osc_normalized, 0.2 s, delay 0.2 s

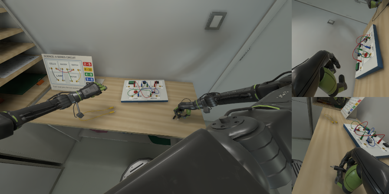R 262 -394 42, -13 39 -91, 87 49 9, 1, tips 18 35 106, 18 57 107, 7 44 64, -10 42 57, -22 41 52. L 622 -13 166, 52 -55 -66, 20 82 -53, 10, tips 18 -29 106, 18 -65 107, 7 -43 74, -10 -40 67, -21 -39 60. Base. Head -29 50. Camera 90 -40 641, 56 -31 -77, -49 -87 0

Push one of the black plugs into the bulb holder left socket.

[0.196, 0.115, 0.165, -0.184, -0.266, 0.093, 1.00, 0.000, 0.000, 0.000, 0.000, 0.000, 0.000, 0.000, 0.000, 0.000, 0.000, 0.000, 0.000, 0.000, 0.000, 0.000, 0.000, 0.000, 0.000, 0.000, 0.000, 0.000, 0.79, 0.000, 0.000, 0.000, 0.000, 0.000, 0.000, 0.000, 0.000, 0.000, 0.000, 0.000, 0.000, 0.000, 0.000, 0.000, 0.000, 0.000, 0.000, 0.000, 0.000]
